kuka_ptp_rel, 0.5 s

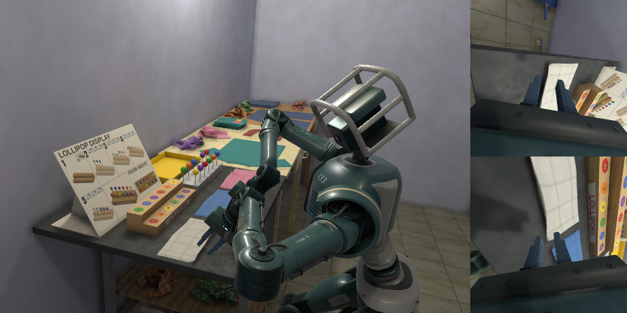R joints 113 9 -107 119 -110 80 24, 408 17 59, 58 0 -82, 82 -1 58, 21. L joints 93 65 -90 141 58 -82 -12, 410 216 58, 57 0 -82, 82 1 57, 28. Torso joints 243. Base. Camera 90 1090 659, 26 -91 -33, -95 -30 7

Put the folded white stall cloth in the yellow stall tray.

R: PTP_REL {A1 1.11, A2 0.62, A3 1.40, A4 -0.04, A5 1.74, A6 0.61, A7 -1.21}
R: GRIP(28.2)
L: PTP_REL {A1 1.46, A2 -0.01, A3 1.54, A4 -0.02, A5 2.69, A6 -1.16, A7 -0.68}
